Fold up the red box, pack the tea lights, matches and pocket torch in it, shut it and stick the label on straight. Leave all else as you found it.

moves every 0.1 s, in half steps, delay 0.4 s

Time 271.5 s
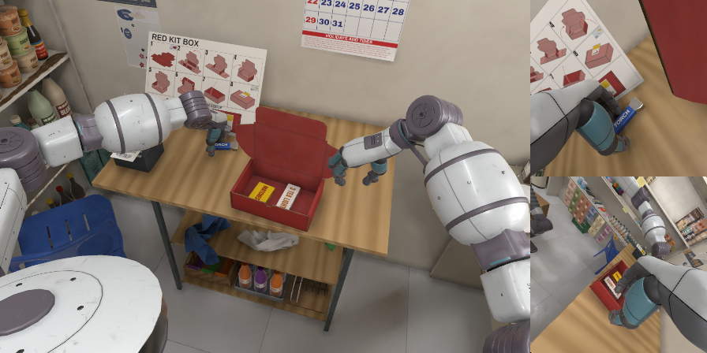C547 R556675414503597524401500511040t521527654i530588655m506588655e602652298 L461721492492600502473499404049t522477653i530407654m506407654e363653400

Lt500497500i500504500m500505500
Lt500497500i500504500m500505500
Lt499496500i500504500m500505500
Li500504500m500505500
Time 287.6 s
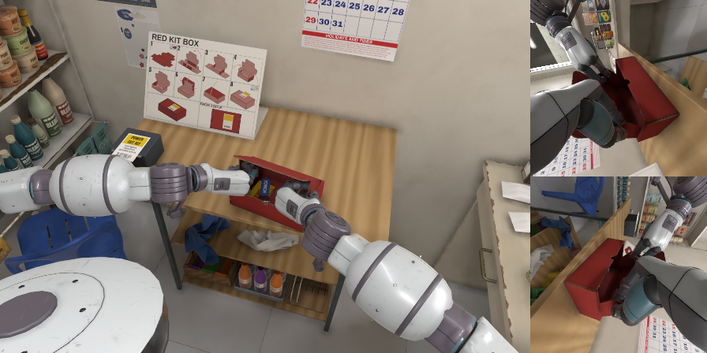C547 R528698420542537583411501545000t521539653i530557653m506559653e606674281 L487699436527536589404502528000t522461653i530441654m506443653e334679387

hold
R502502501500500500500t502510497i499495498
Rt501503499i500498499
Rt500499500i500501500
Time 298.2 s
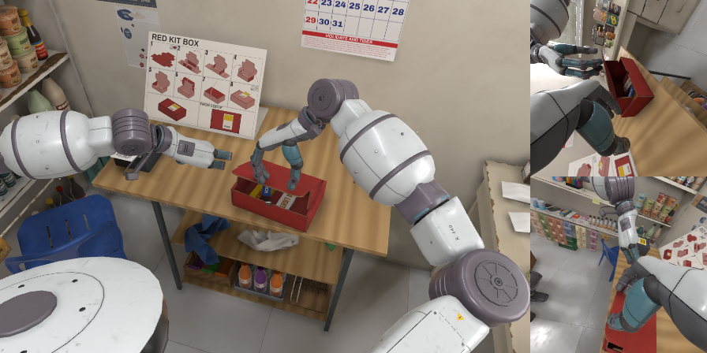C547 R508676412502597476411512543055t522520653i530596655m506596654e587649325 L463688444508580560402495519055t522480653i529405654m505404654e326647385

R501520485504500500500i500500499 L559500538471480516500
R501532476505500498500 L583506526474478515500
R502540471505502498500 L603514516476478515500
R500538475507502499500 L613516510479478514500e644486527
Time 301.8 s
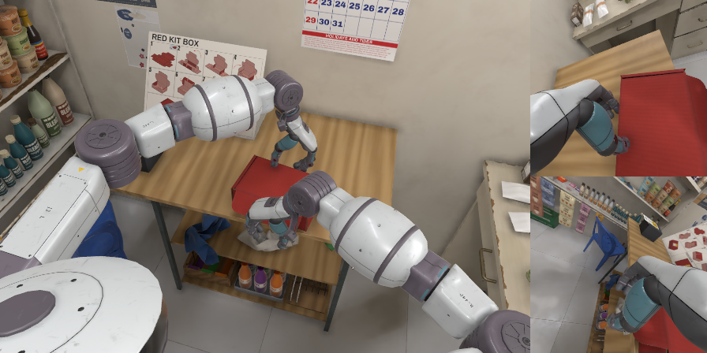C547 R504719400509600502415506553056t522520653i530596655m506598655e599665304 L519707455461592501408461498056t521480653i530402655m505404654e420646399

R503486506m499499500 L495502504500530500500e511500497
R507470513 L495506502497518489500
R510458519 L490508502493508478500i502504500
R510454523496502503500m498498499 L487510502493504474500i502504500
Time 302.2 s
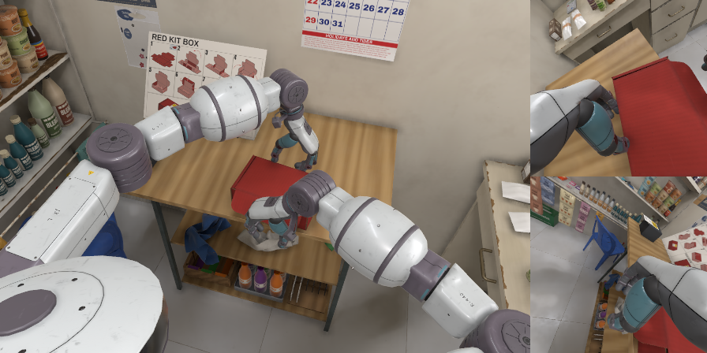C547 R505718401510600502415507553056t522520653i530596655m506597655e599664305 L519707457461591512410459517056t521480653i529402655m505404654e425647397

R511458526494504503500 L487508502493504474500
R515458528491504504500 L491508500492506473500
R517462532490504506500 L491510500492506473500
R519468537489504508500e487488525 L490510502493504471500e445536509
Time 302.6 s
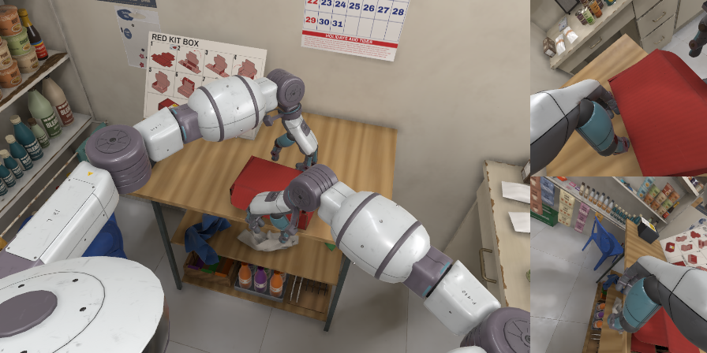C547 R506711403509600502415507552056t522520653i530596655m506597654e598662306 L518708458473595513409470528055t521480653i529405655m505404654e418651399

R519476542489504508500m499499500e486490527 L490510502494504472500i501501499e448532509
R520480544490504506500m499498501e484492530 L490510502493504474500
R513484523 L492508502493504478500i501500500
R492480480505504498500 L495504502496502486500
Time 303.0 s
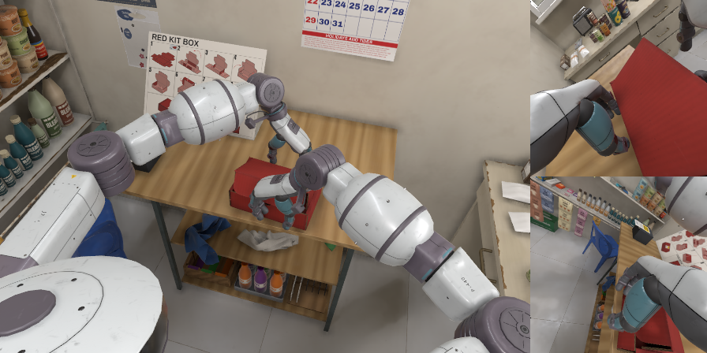C547 R509704409505600496415507553055t522520653i530596655m506596654e596660310 L518710458492599509406490531054t521480653i530406655m505404654e407658402

R475468444512508495500
R467444430512518499500 Li501500500
R469430443511528508500m500501500e524468450
R478432468513532514500e524474450 Li500499500
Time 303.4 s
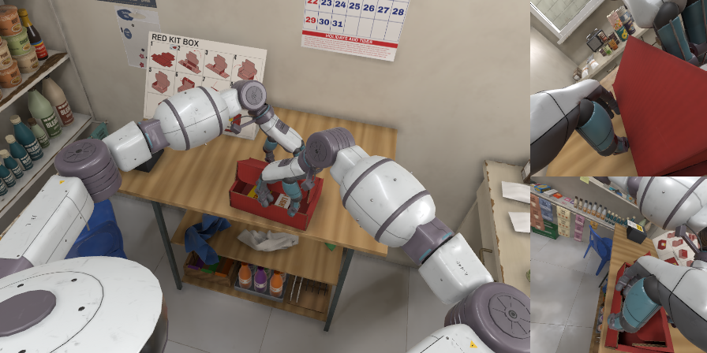C547 R510700412503600493416507554055t522520653i530596655m505595655e595658313 L517712459507600505406505533054t521480653i530406654m505404654e400664402

R486438488512532515500m501501500e520480458
R490442497514532516500 Li499499500
R492444507515532515500
R495456518512534511500
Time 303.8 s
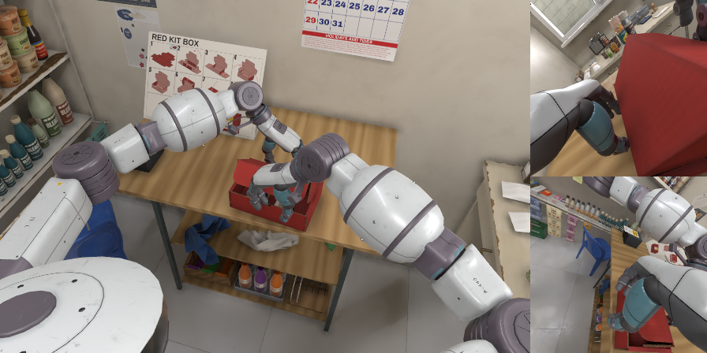C547 R504688401500600502426498568055t522520653i530596655m505595655e600653302 L517711458507600505406505533054t521480653i531405654m505404654e400664402

R503470533510536507500
R510486550505538503500
R515496562502538501500e483484536
R516500567503538499500
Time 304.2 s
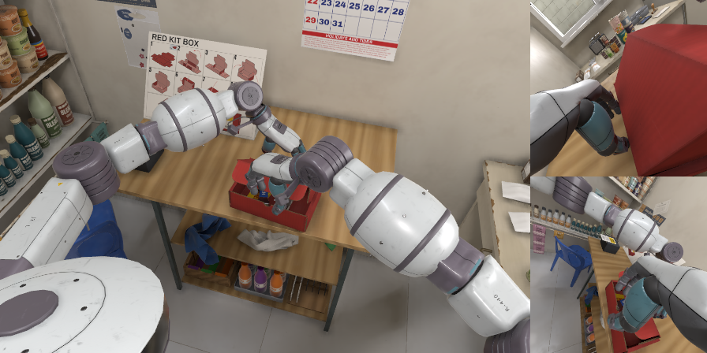C547 R502676403491599513445485582055t522520653i530596655m506595655e602650298 L517712458507600505406505533055t521480653i530405654m505404654e399664402

R517498566503538499500 L500500500
R516502565503538499500
R514500555501532498500
R507502529
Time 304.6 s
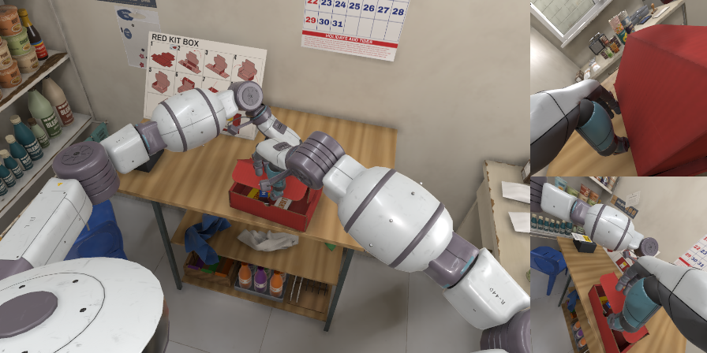C547 R505674415493598517470482594055t522520653i530596655m506595655e599648304 L517712459507600505406505533055t521480653i530405654m505404654e400664402

hold
hold
R501500498503500499500
hold
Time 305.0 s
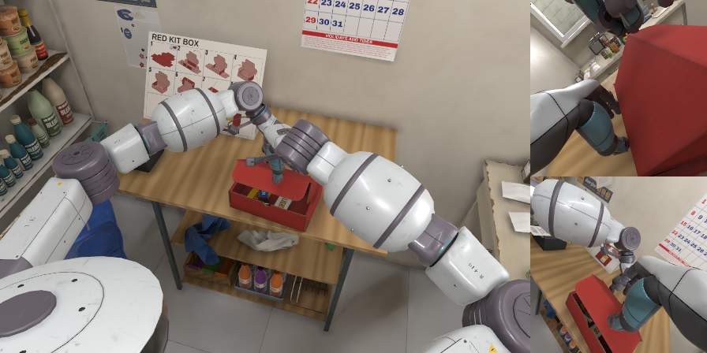C547 R507674425497598518490482598055t522520653i530596655m506595655e595647312 L517712459507600505406505533055t521480653i530405654m505404654e400664402

hold
hold
R498510495515498501500
R496522486530498502500e526534455
